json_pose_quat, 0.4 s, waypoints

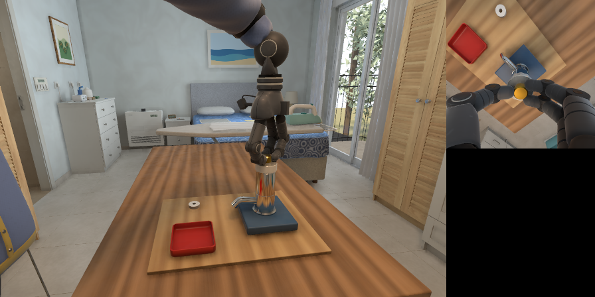R 837 89 997, 0 0 -100, 67 75 0, 15, tips 0 -22 158, 15 16 160, -15 16 160. Base. Camera 699 -468 1197, 5 96 -28, 100 -5 -1
{"arm": {"position": [0.837, 0.089, 0.997], "rotation": [0.000, -0.356, -0.934, -0.002], "gripper": 0.015, "thumb": [0.000, -0.022, 0.158], "index": [0.015, 0.016, 0.160], "middle": [-0.015, 0.016, 0.160]}, "base": [0.000, 0.000, 0.000]}

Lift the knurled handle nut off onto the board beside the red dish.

{"arm": {"rotation": [-0.002, 0.055, -0.998, -0.002], "gripper": 0.002, "thumb": [0.000, -0.015, 0.155], "index": [0.015, 0.011, 0.157], "middle": [-0.015, 0.010, 0.158]}, "base": [0.000, 0.000, 0.001]}
